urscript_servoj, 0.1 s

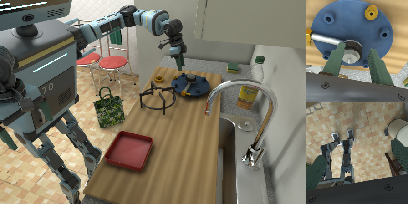R joints 5 133 31 127 132 -76 48, 334 -275 266, 0 0 -100, 0 -100 0, 110. L joints 133 65 -116 89 -86 73 24, 547 459 154, 27 1 -96, -3 100 1, 40. Torso joints 472. Base. Camera 819 -488 669, -34 71 -62, 91 41 -2
servoj([0.0953, 2.3219, 0.5470, 2.2089, 2.3036, -1.3225, 0.8375]) # right
rq_move(0) # right
servoj([2.3285, 1.1282, -2.0290, 1.5506, -1.4988, 1.2793, 0.4205]) # left
rq_move(162) # left
set_torso([0.472])
set_base([0.000, 0.000, 0.0000])

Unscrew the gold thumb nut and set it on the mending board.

servoj([0.0943, 2.3222, 0.5465, 2.2085, 2.3026, -1.3224, 0.8372]) # right
servoj([2.2750, 1.3084, -1.9784, 1.6602, -1.4769, 1.0948, 0.0073]) # left
